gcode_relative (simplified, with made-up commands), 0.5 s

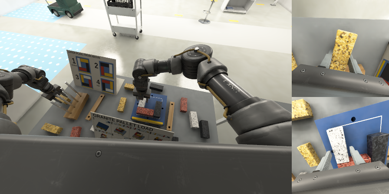R 467 43 106, 0 0 -100, -16 -99 0, 58. L 479 679 53, -1 0 -100, 92 -39 -1, 45. Base. Camera 120 6 724, 52 2 -86, 4 -100 0

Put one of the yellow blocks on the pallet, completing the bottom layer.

T1 G91 G1 X-23.9 Y-80.4 Z22.3 A-0.1 B0.0 C1.5 S60.9
T2 G91 G1 X20.4 Y-30.8 Z115.8 A0.1 B-0.3 C-8.2 S34.9
